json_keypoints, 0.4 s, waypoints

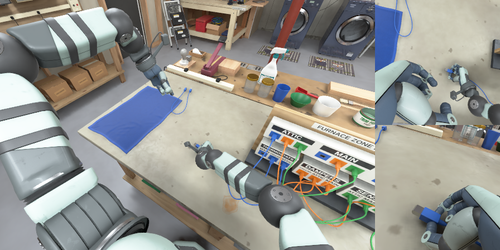R 530 241 7, 14 55 -83, 97 -23 1, 5, tips 15 26 90, 15 49 92, 5 37 54, -8 36 48. L 461 329 348, -19 -80 -57, -58 -37 72, 19, tips 14 -17 90, 14 -62 91, 5 -36 63, -9 -34 55. Base. Head 33 48. Camera 121 47 678, 56 37 -74, 55 -84 0
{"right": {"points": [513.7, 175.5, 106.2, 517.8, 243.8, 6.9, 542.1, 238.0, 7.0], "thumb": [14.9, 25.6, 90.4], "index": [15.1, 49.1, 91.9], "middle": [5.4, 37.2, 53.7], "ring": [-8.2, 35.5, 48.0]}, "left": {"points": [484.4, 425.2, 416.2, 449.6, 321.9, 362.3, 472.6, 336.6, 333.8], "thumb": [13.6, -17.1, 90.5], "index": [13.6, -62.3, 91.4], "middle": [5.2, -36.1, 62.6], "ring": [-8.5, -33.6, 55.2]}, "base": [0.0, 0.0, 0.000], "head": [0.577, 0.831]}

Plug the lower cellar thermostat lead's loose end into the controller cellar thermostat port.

{"right": {"points": [514.3, 174.8, 117.1, 520.9, 242.6, 17.8, 540.3, 237.9, 17.9], "thumb": [15.0, 30.7, 88.5], "index": [15.9, 43.9, 89.1], "ring": [-8.2, 35.9, 47.6]}, "left": {"points": [484.4, 425.0, 416.2, 449.6, 321.7, 362.3, 472.5, 336.4, 333.7], "thumb": [13.1, -16.8, 90.6], "index": [13.2, -62.3, 91.3], "middle": [5.2, -36.1, 62.3], "ring": [-8.5, -33.6, 55.3]}, "head": [0.575, 0.831]}
